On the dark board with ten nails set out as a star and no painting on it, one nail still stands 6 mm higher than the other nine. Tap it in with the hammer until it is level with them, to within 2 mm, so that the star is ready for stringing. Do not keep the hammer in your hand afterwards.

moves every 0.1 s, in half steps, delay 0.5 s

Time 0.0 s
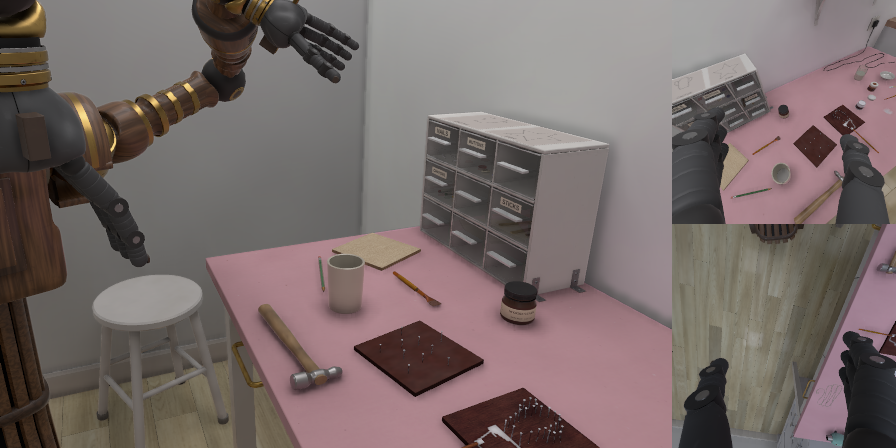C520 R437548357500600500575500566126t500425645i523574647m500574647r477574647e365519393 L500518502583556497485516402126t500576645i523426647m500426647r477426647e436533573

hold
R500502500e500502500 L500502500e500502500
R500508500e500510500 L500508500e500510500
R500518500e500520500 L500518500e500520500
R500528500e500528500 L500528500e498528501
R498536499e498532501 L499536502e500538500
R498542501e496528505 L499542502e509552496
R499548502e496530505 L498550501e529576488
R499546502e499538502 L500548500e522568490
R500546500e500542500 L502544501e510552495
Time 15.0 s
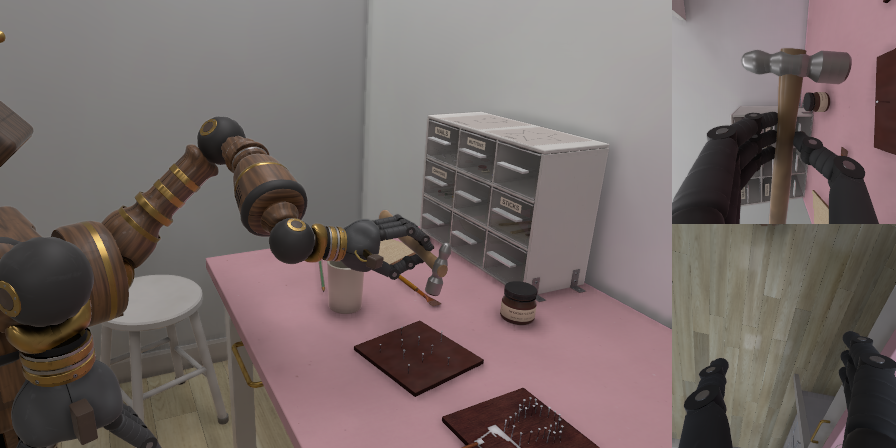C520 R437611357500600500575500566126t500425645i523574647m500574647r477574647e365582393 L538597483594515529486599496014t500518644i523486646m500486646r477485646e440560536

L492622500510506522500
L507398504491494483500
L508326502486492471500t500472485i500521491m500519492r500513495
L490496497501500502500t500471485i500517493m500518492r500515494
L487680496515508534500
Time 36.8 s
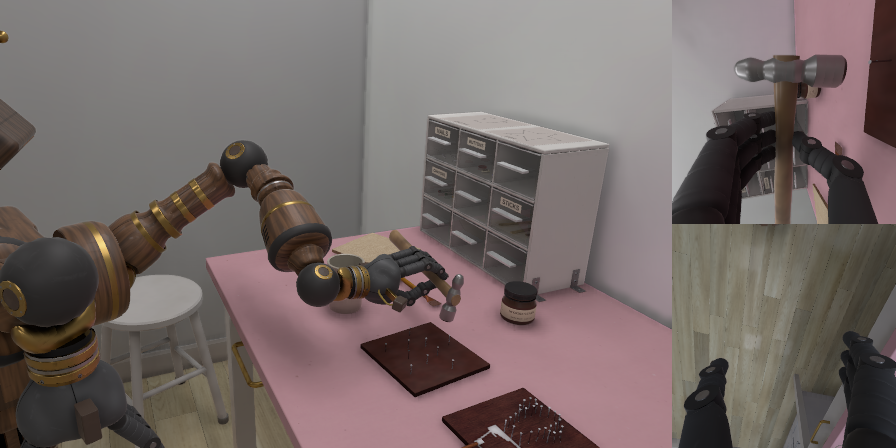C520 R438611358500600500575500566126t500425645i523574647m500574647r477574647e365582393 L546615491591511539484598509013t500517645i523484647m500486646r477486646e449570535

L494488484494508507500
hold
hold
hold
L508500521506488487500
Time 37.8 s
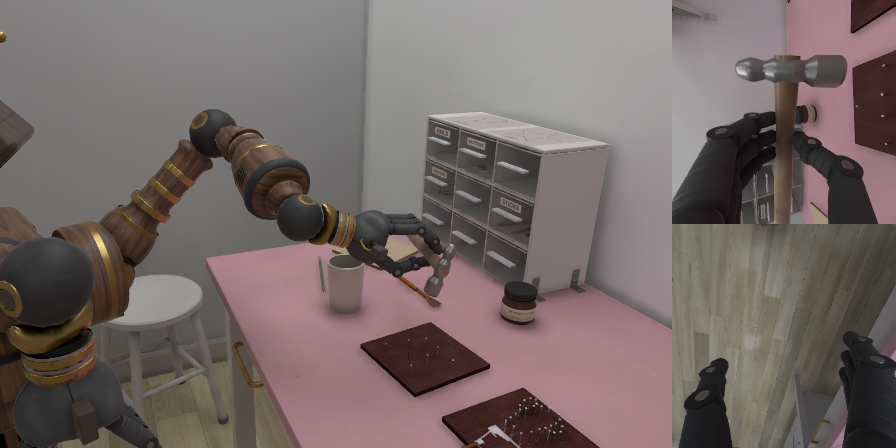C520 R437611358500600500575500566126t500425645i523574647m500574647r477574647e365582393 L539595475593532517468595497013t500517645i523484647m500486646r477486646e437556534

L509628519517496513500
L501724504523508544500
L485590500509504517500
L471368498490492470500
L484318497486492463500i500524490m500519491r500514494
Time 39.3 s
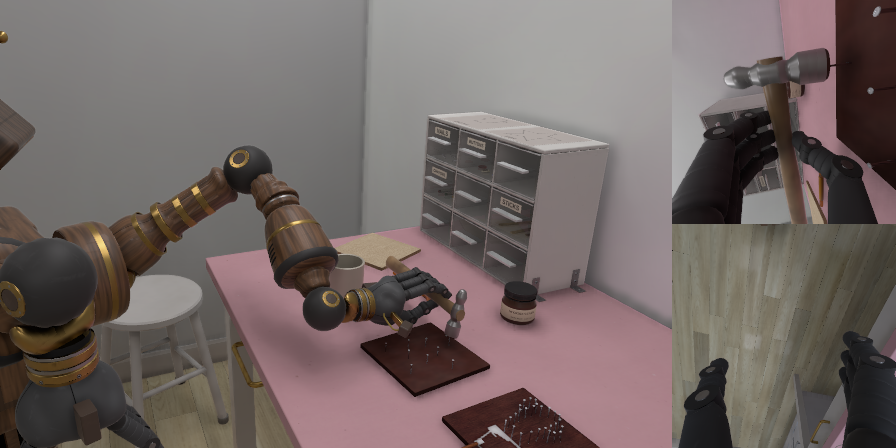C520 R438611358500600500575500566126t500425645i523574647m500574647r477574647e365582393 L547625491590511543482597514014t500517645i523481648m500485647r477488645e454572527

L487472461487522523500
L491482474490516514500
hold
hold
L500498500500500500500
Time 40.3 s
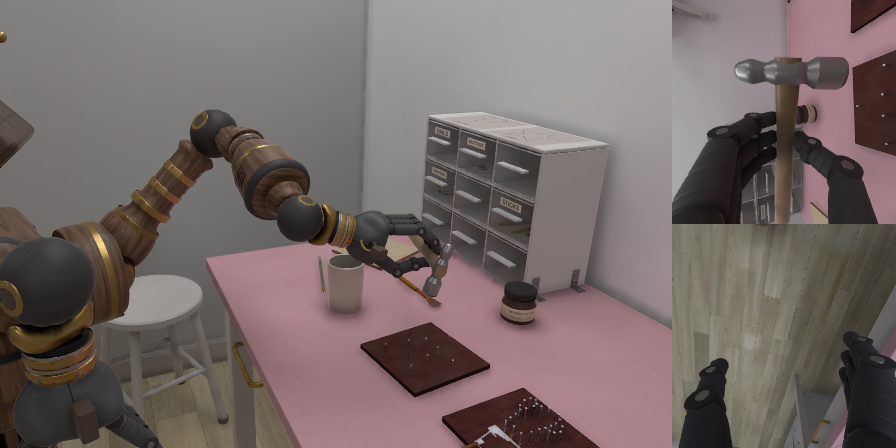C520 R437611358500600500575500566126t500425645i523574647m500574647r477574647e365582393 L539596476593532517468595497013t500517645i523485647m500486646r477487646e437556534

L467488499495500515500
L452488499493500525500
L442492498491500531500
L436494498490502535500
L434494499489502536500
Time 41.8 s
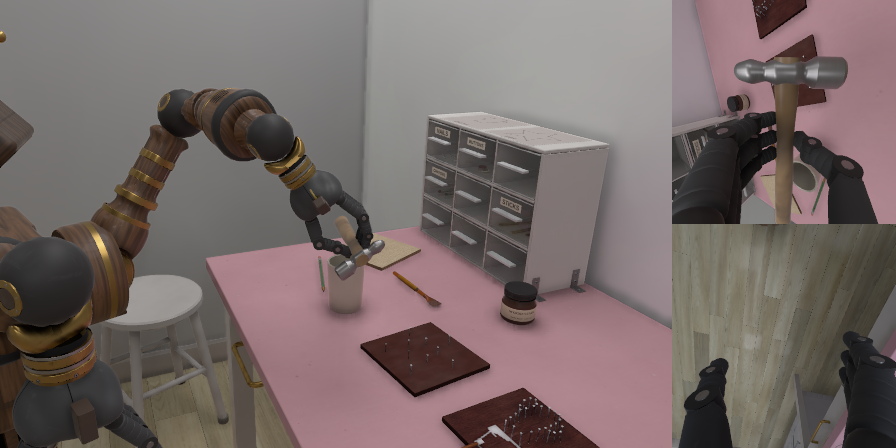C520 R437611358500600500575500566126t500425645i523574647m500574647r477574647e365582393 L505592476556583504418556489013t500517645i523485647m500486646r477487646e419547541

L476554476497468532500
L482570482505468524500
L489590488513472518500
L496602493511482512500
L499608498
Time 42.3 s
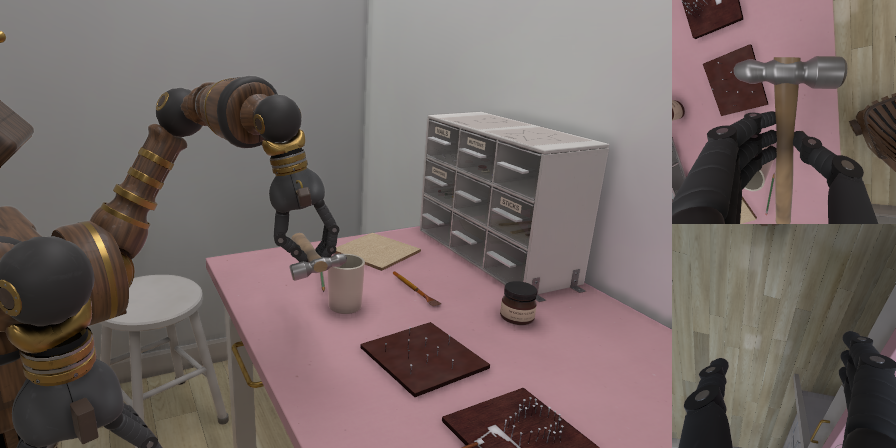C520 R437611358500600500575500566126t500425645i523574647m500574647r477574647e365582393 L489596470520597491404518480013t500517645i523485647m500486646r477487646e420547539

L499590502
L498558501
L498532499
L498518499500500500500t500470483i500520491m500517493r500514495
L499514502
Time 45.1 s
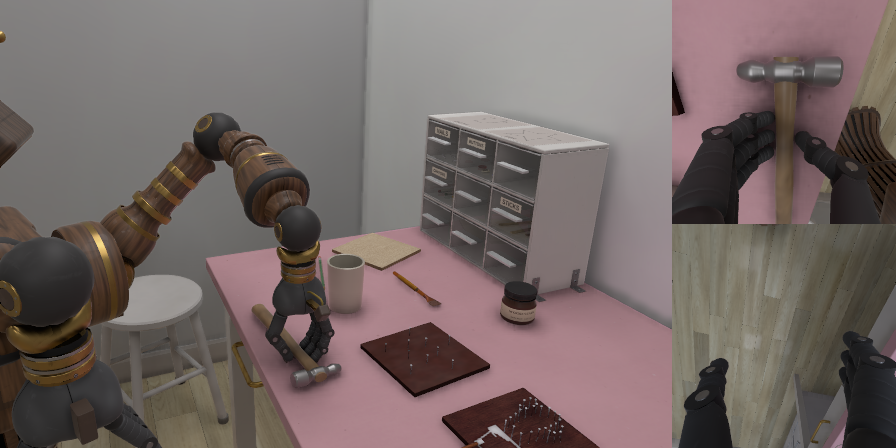C520 R437611358500600500575500566126t500425645i523574647m500574647r477574647e365582393 L484640466500600500410500455023t500523645i523479647m500481647r477482646e439558535

L498500499t500494500i500505500m500505500r500504500
L498502499i500506500
L500502500t500494500m500505500r500504500
Li500506500m500501500r500505500
Lt500499499i500501499r500505500
Lt500487495i500507498m500507498r500505498
Lt500475488i500512495m500513495r500510495
Lt500467482i500517493m500517493r500515493
L500498500i500517493
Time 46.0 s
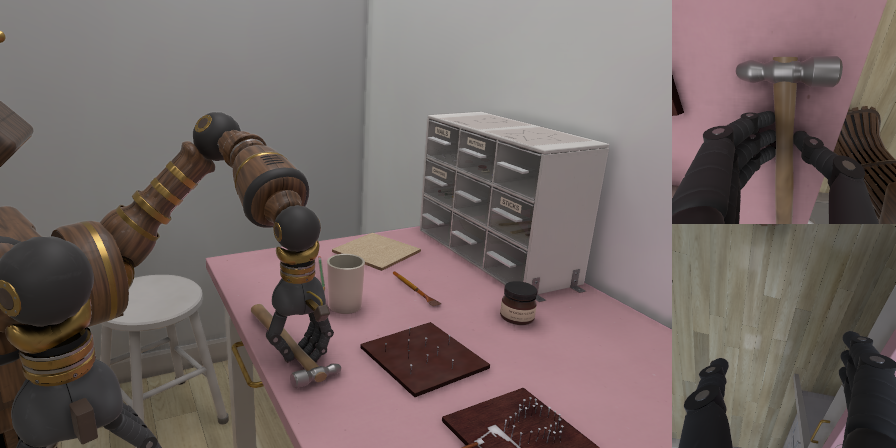C520 R437611358500600500575500566126t500425645i523574647m500574647r477574647e365582393 L484640465500600500410500455017t500519646i523482647m500484647r477485647e439558535

L500492500m500517493r500516493
L500484500
L498474499
L498466499
L499458502
L499452502499502496500
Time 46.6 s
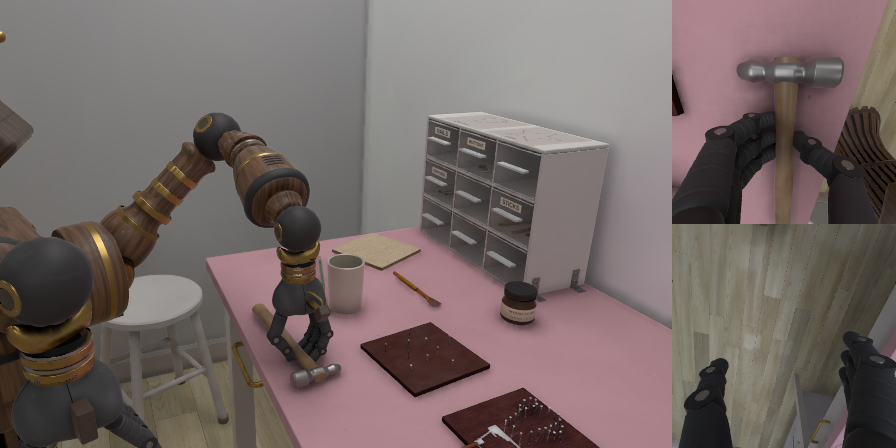C520 R437611358500600500575500566126t500425645i523574647m500574647r477574647e365582393 L484640465500600500410500455013t500517645i523484646m500486647r477486646e439558535

L500446500499506489500
L503424503497516482500
L507404510495526476500
L514402517496530472500
L520412523501530469500
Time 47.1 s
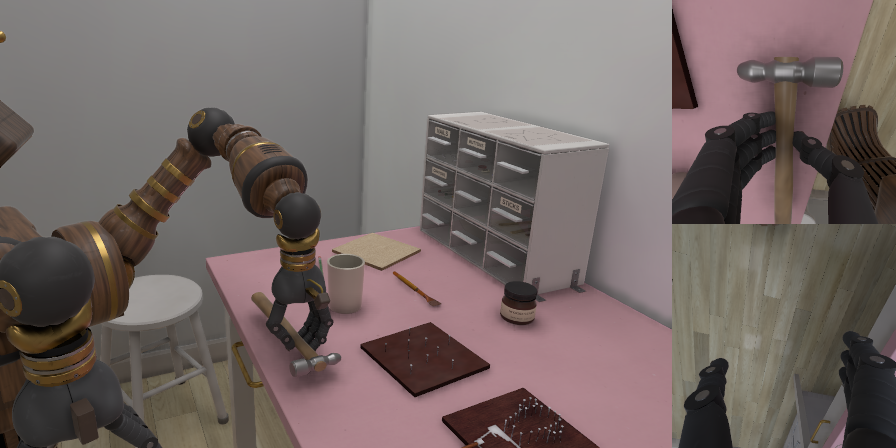C520 R437611358500600500575500566126t500425645i523574647m500574647r477574647e365582393 L484633466500600500410500455013t500517645i523484646m500486647r477486646e436555534

L530424525508526467500
L538432526511520464500
L551446525511512462500
L560462524514502460500
L568480516512494460500
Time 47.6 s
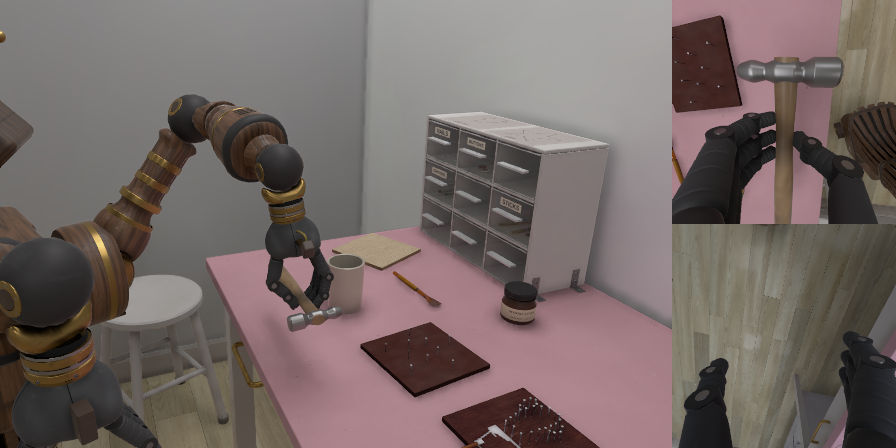C520 R437611358500600500575500566126t500425645i523574647m500574647r477574647e365582393 L486611467518598496405516472013t500517645i523484646m500486647r477486646e425549539

L574492505508490459500
L574500497504490459500
L571502494500490458500
L568502495501494461500
L568500497505496462500
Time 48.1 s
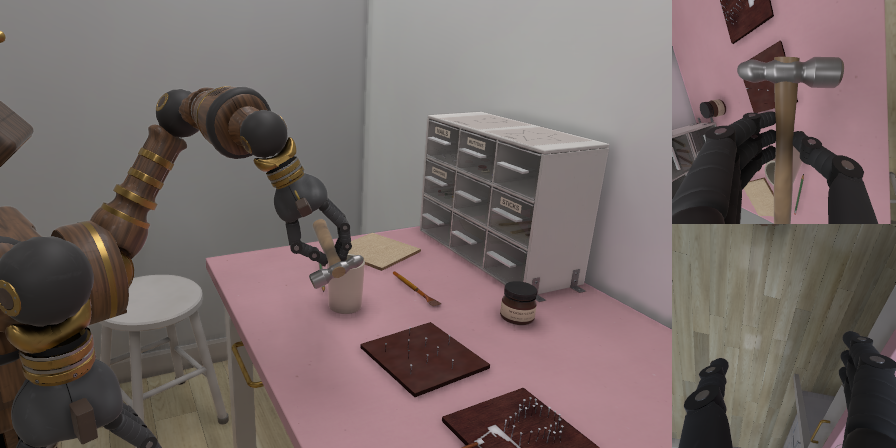C520 R437611358500600500575500566126t500425645i523574647m500574647r477574647e365582393 L499595475550586501414550490013t500517645i523484646m500486647r477486646e419548543

L566500501509496463500
L563502504511496468500
L553508503512498474500
L541512502511500478500
L527510502506500485500
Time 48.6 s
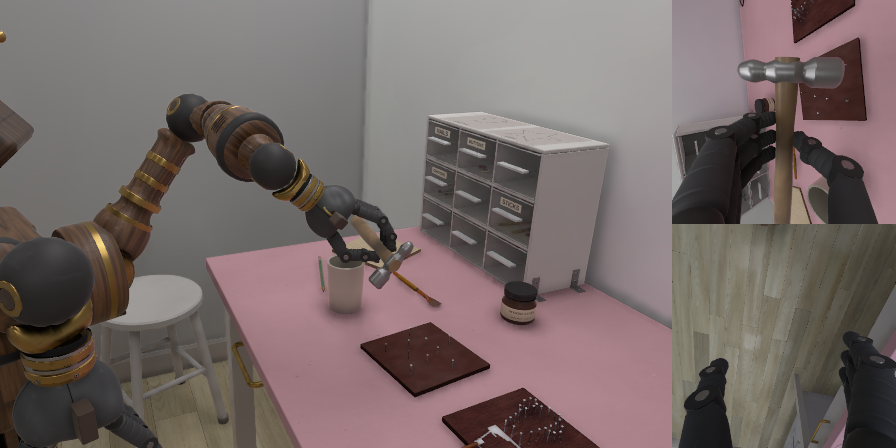C520 R437611358500600500575500566126t500425645i523574647m500574647r477574647e365582393 L520593475579561509440579487013t500517645i523484646m500486647r477486646e425550539

L514506502502500492500
L504500501501500496500
L500500500
hold
hold
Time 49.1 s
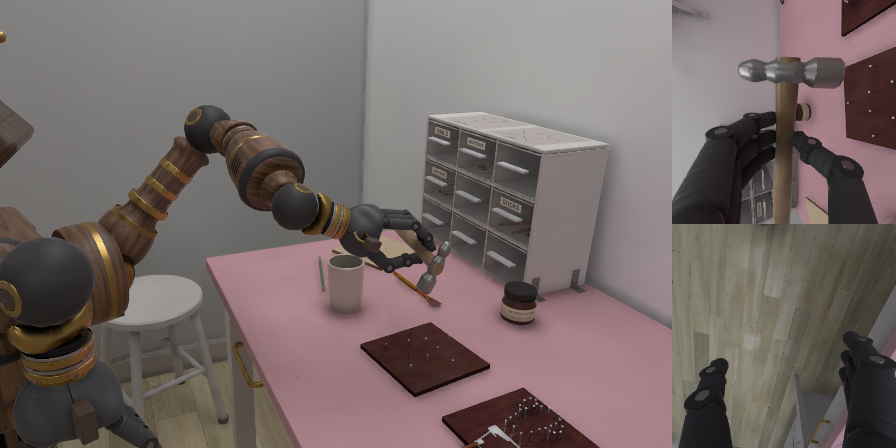C520 R437611357500600500575500566126t500425645i523574647m500574647r477574647e365582393 L537594475592536516465593496013t500517645i523484646m500486647r477486646e435555535

hold
L508500521503490488500
L521502542507480475500
L527506550507476469500
L529506550507476469500
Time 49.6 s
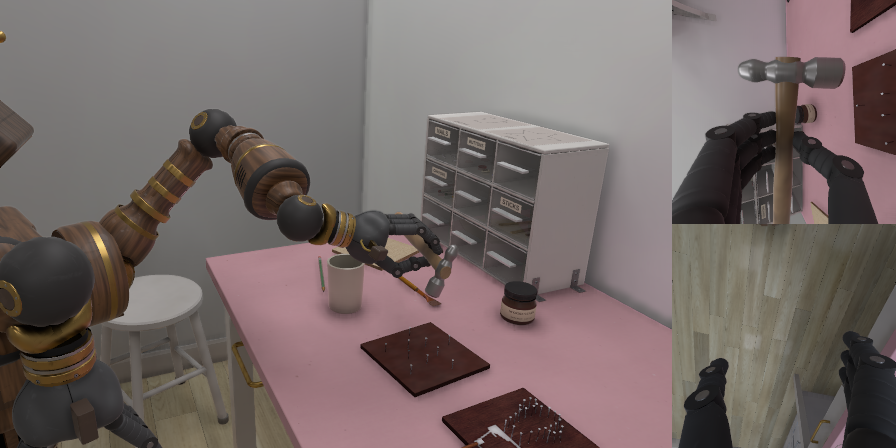C520 R437611357500600500575500566126t500425645i523574647m500574647r477574647e365582393 L539596476593532517468595497013t500517645i523484646m500486647r477486646e437556534

L523504544508478473500
L517522534507484483500
L508624517516498511500
L499724504526510539500
L491610502515506521500
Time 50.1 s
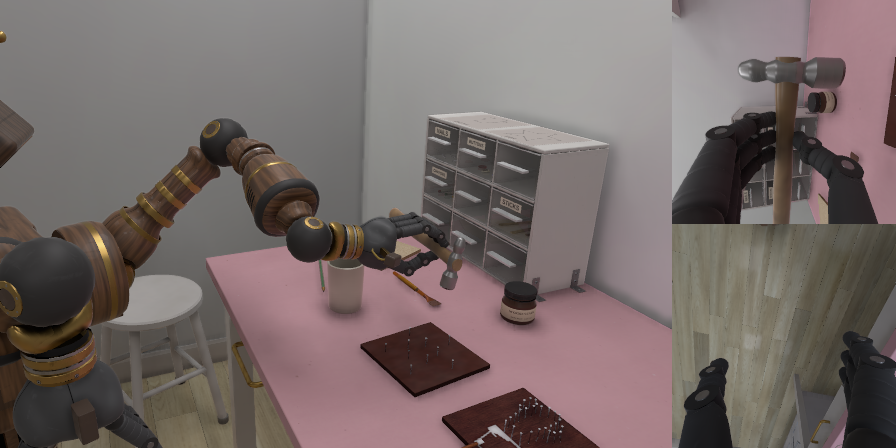C520 R437611358500600500575500566126t500425645i523574647m500574647r477574647e365582393 L544596485594514532486599499013t500517645i523484646m500486647r477486646e442561534

R500500500 L485386502492494479500t500471484m500518492r500517492
L487314500483490466500t500472485i500523491m500520491r500515493
L502372501484494477500i500519493r500517493
L513528498498502506500
L511684497518510537500
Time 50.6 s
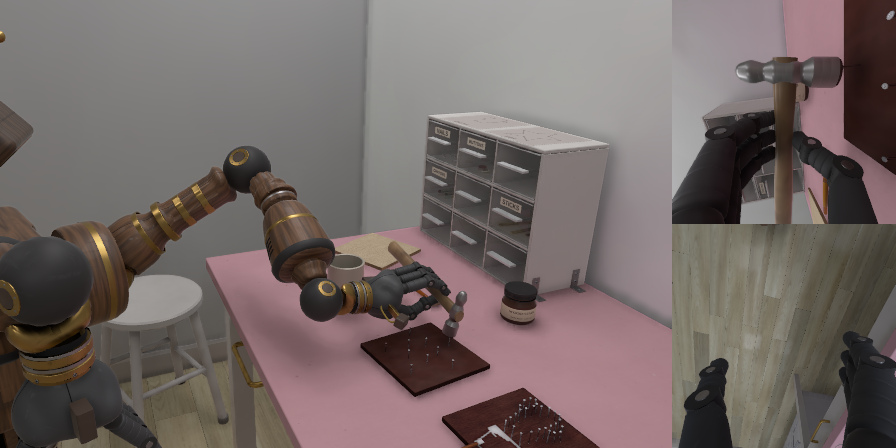C520 R438611358500600500575500566126t500425645i523574647m500574647r477574647e365582393 L547626491592513538480597513014t500516644i523478648m500484647r477488645e454575532

L498680499519510535500
L486474504500498494500
L481324501485490466500i500523490r500514494
L496340499484492470500i500516493m500518492r500517492
L513460500493498494500
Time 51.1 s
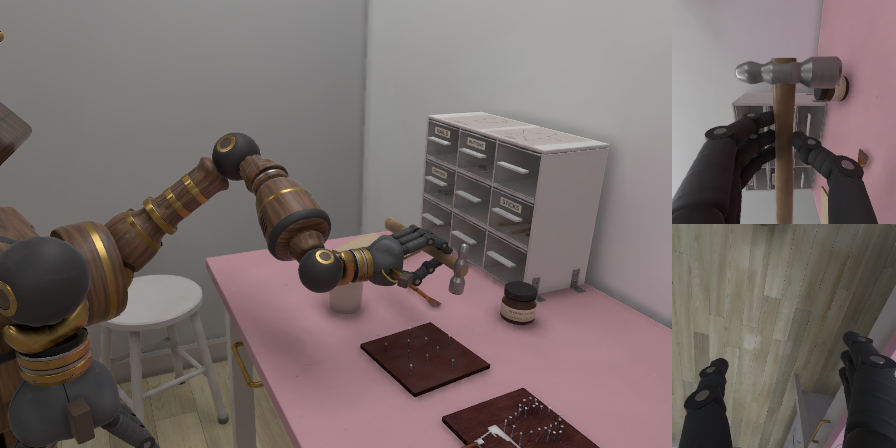C520 R437611357500600500575500566126t500425645i523574647m500574647r477574647e365581394 L547610491592507540490599506013t500516644i523483647m500485647r477486646e449568532

L515626500512508524500
L502718499521512542500
L489568501509504513500
L483354501489492472500i500521491r500515494
L491316502483490464500
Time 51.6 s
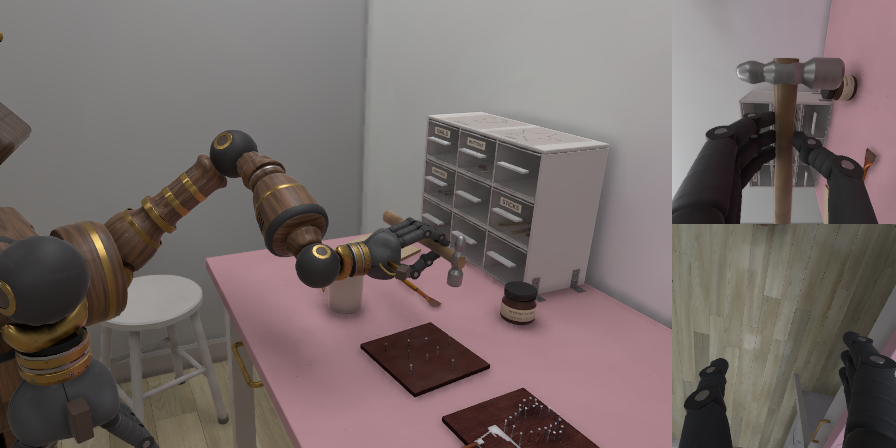C520 R436611357500600500575500566126t500425645i523574647m500574647r477574647e365582393 L546599491591501541497600503013t500517644i523484647m500486647r477486646e448567532

L506398500487496482500
L515564498502504513500
L509708498521512542500
L496648501517508528500
L484428504496496484500
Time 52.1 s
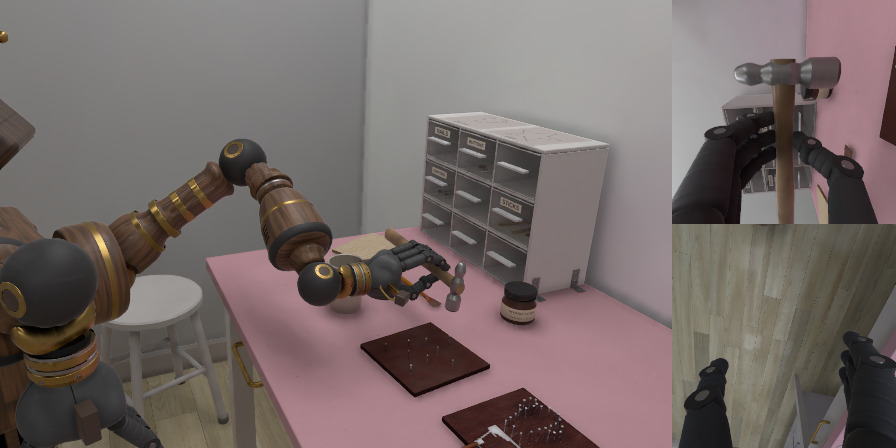C520 R437611358500600500575500566126t500425645i523574647m500574647r477574647e365582393 L546605491591503541494600507013t500517644i523483647m500485647r477487646e451571533

L475322493483494472500
L474368474483506493500i500516494r500517493
L479448456487518517500
L486476450488522528500
L483474451488522528500
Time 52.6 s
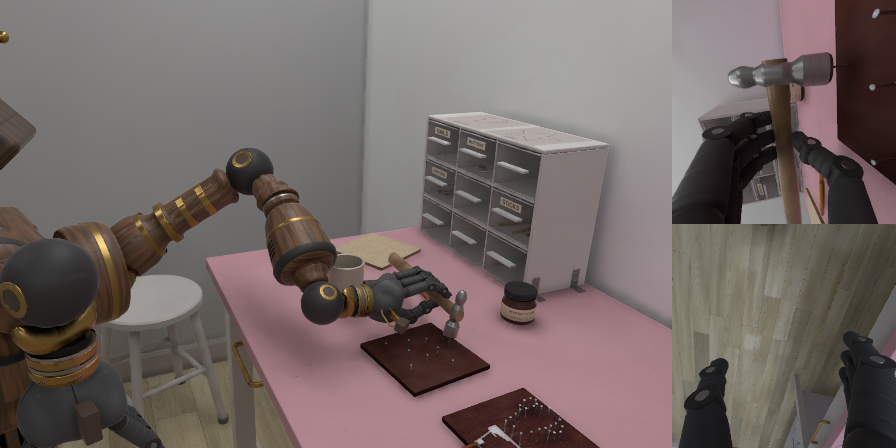C520 R438611358500600500575500566126t500425645i523574647m500574647r477574647e365582393 L548625491592513538481597512013t500516644i523480647m500485647r477488646e454575532

L481472459489520522500
L485480473492514514500
L495494488496506507500
hold
L500498500
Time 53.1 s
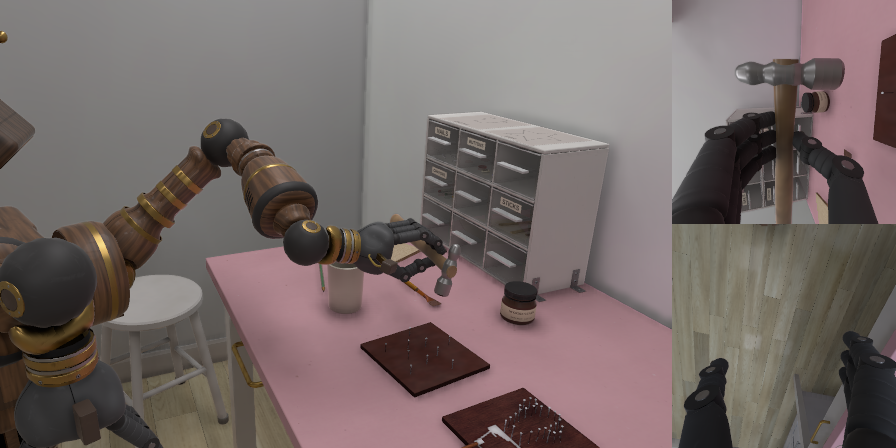C520 R438611358500600500575500566126t500425645i523574647m500574647r477574647e365582393 L542598481594522526477597500013t500517644i523484646m500486646r477487646e442561534

hold
L498496501
hold
L504500509502496494500
L515502527505486483500
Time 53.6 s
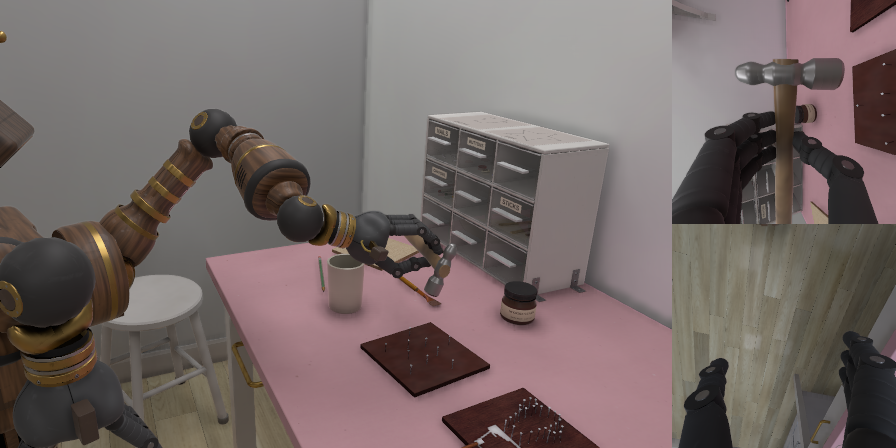C520 R437611357500600500575500566126t500425645i523574647m500574647r477574647e365582393 L539596475593532517468595498013t500517644i523484646m500486646r477487646e437556534

L525506543508476473500
L529508550511472468500
L526506547511474468500
L522504540508478473500
L513558527512488493500
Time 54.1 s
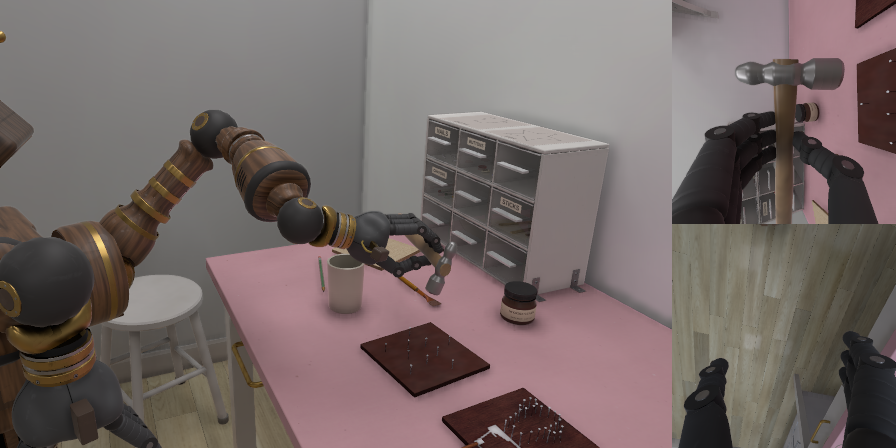C520 R437611357500600500575500566126t500425645i523574647m500574647r477574647e365582393 L540595477594528520472596498013t500517644i523484646m500486646r477487646e438556534

L503676511523502530500
L495696503522508540500
L489500503502500499500
L485330502485492464500t500472485i500523490m500520491r500514493
L494334500483492466500i500517493r500517492
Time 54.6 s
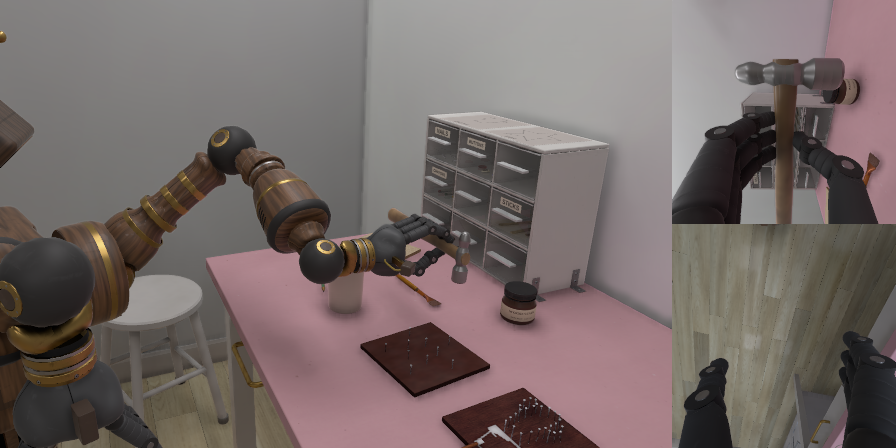C520 R437611357500600500575500566126t500425645i523574647m500574647r477574647e365582393 L547598490590501543497600504013t500517644i523483646m500486646r477487646e447564529

L509456498492498491500
L514630496512506529500
L504714499522510546500
L489546503506502508500
L479344500486496469500t500472486i500522491r500515494
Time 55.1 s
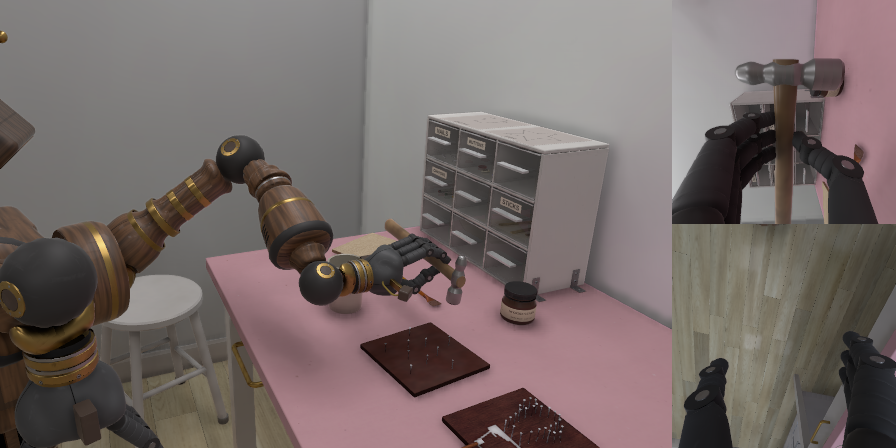C520 R437611358500600500575500566126t500425645i523574647m500574647r477574647e365582393 L546602491590500544497600508013t500517644i523484646m500486646r477486646e450568530

L474334482481504480500i500519492r500516493
L475420464483516509500
L482470453484522527500
L484476449485526531500
L482472455486524525500
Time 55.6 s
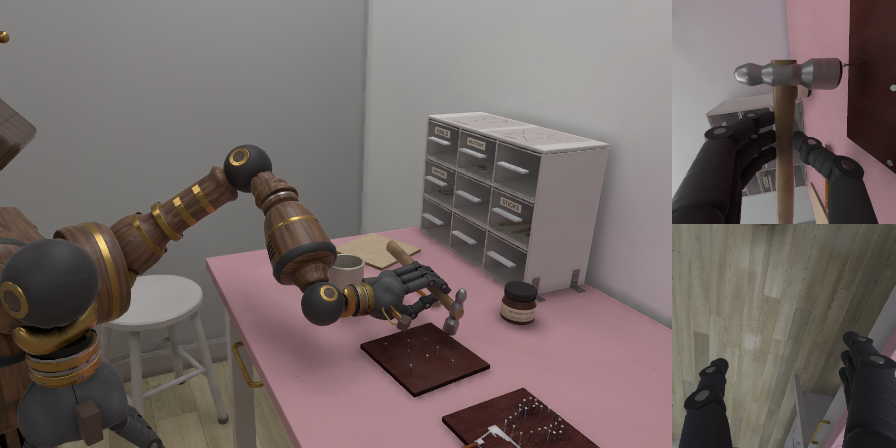C520 R438611358499600500575500566126t500425645i523574647m500574647r477574647e365582393 L547617491591507542487598512013t500517644i523483647m500486646r477487645e453572528

L483474466488518519500
L491486483493510510500
L499498496
hold
L500498500500500500500
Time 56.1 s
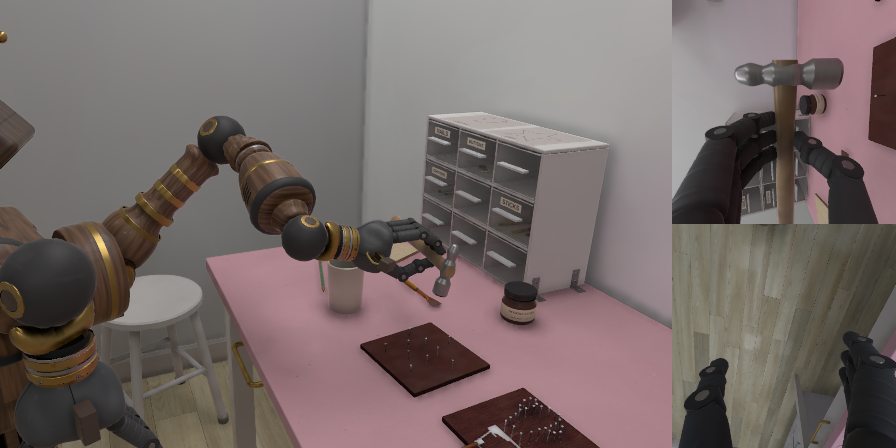C520 R437611357500600500575500566126t500425645i523574647m500574647r477574647e365582393 L541597479594525524475597499013t500518645i523484646m500486646r477487645e441559533

hold
L498496501
L498496501t500470485i500517493m500517492r500515494
L489494501497500503500
L477490500495500509500
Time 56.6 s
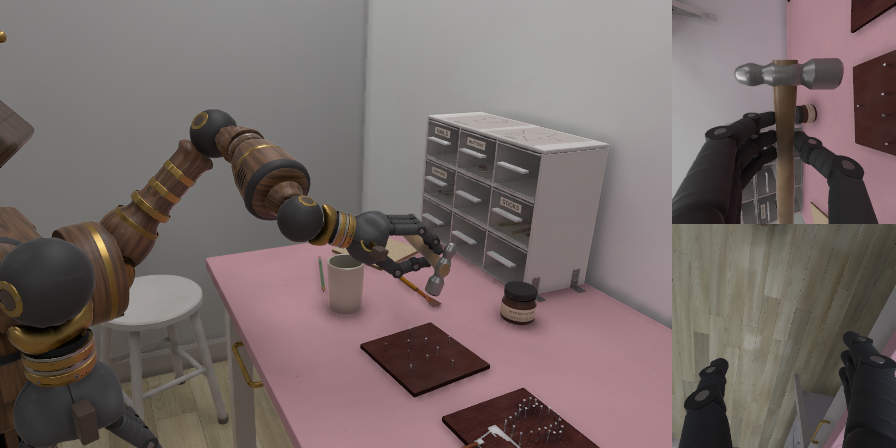C520 R437611357500600500575500566126t500425645i523574647m500574647r477574647e365582393 L539596476593532517468595497013t500518645i523484646m500486646r477487645e437556534

L461490497494500519500
L449492496492500529500
L443496496490500533500
L438498497490502535500
L437498502491502539500
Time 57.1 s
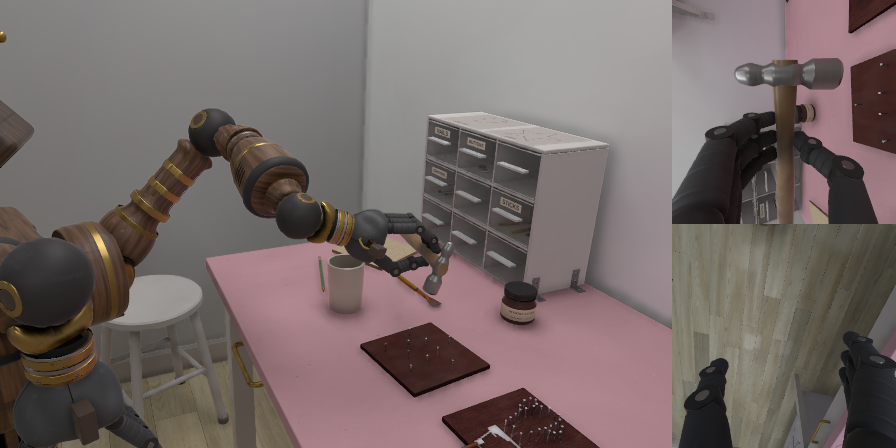C520 R437611357500600500575500566126t500425645i523574647m500574647r477574647e365582393 L538595476592534517466594496013t500518645i523484646m500486646r477487645e436556534

L436494506493502540500
L433490508492504541500
L429490508493506544500
L430492504491506543500
L435496495488506542500
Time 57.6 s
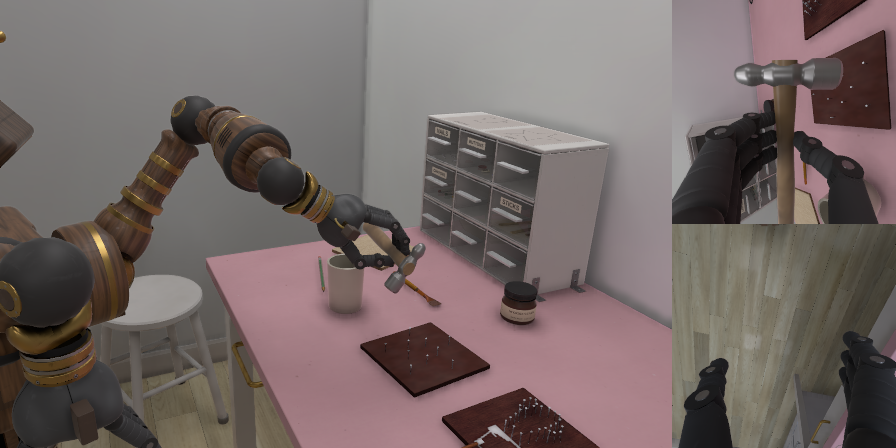C520 R437611357500600500575500566126t500425645i523574647m500574647r477574647e365582393 L523595474579560512441580490013t500518645i523484646m500486646r477488645e428550536

L440504484484504541500
L444512477484498541500
L450524471484488539500
L460536467485480537500
L471548471492472533500
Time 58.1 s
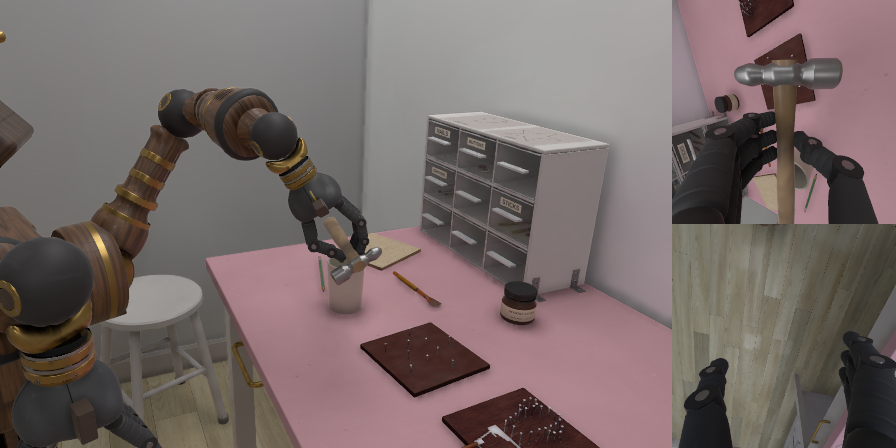C520 R437611358500600500575500566126t500425645i523574647m500574647r477574647e365582393 L503594475549587504414549489013t500518645i523484646m500486646r477488645e421547540

L480560477498468529500
L486578485506470523500
L492596491509476517500
L497604497508486509500
L498602499
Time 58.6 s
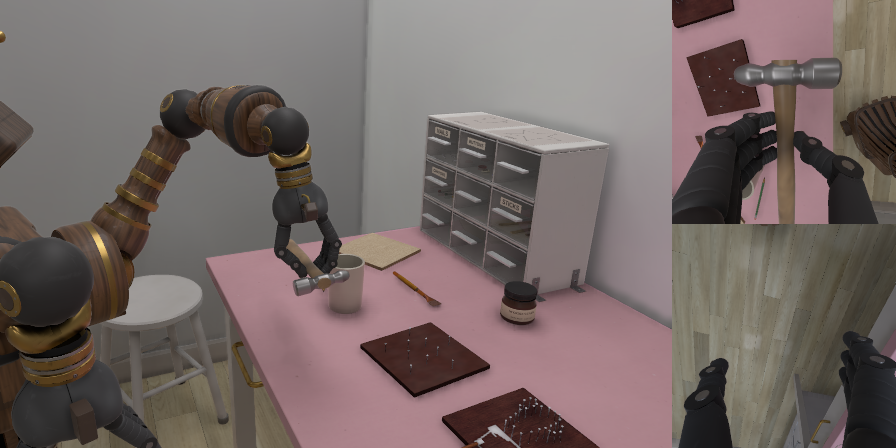C520 R437611357500600500575500566126t500425645i523574647m500574647r477574647e365582393 L489601468515599493404513475013t500518645i523484646m500486646r477488645e422547537

L498576501t500470484i500518492r500513494
L499546502
L500526500
L498518499
L498514499
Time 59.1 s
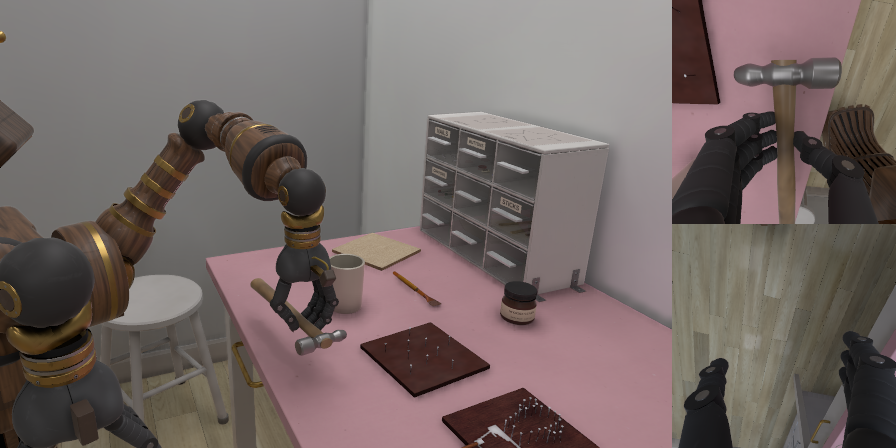C520 R437611357500600500575500566126t500425645i523574647m500574647r477574647e365582393 L486627465500600500411500455013t500518645i523484647m500486646r477488645e433551531

L499512502
L499506502
hold
hold
Lt500476489i500514494m500513494r500510496
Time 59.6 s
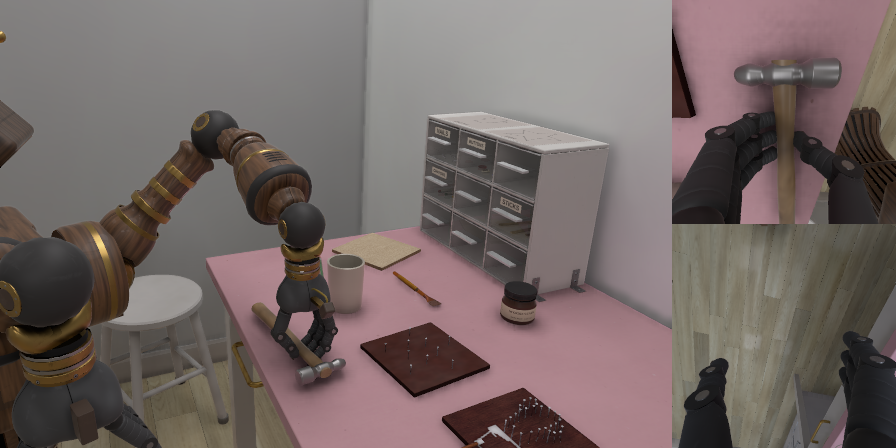C520 R437611357500600500575500566126t500425645i523574647m500574647r477574647e365582393 L486638465500600500411500455013t500518645i523484646m500486646r477488645e438556532

Lt500492497i500505498m500505498r500503499
Lt500501500i500499500m500499500r500499500
Lt500502500i500498500m500498500r500498500
Lt500503500i500497500m500497500r500497500
Lt500504500i500497500m500497500r500496500
Lt500512500i500489500m500487500r500487501
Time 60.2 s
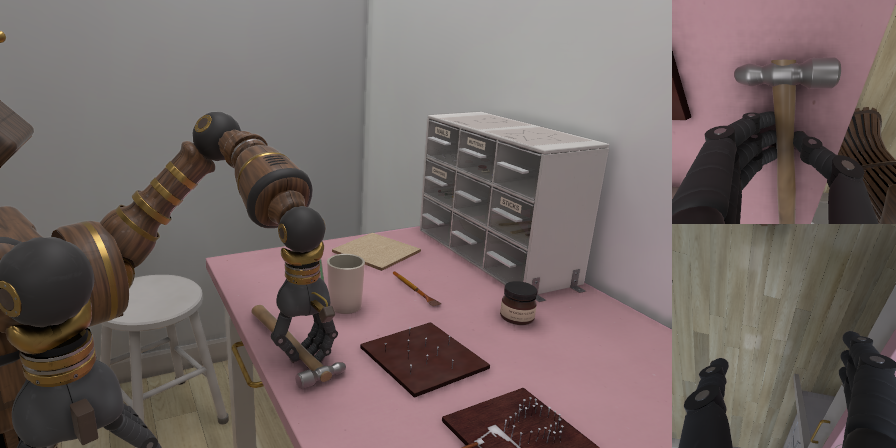C520 R437611357500600500575500566126t500425645i523574647m500574647r477574647e365582393 L486640465500600500411500455014t500518645i523483647m500486646r477487645e439557533

Lt500515500i500486500m500484500r500483501
Lt500512500r500486501
hold
Lm500497500r500496500
hold
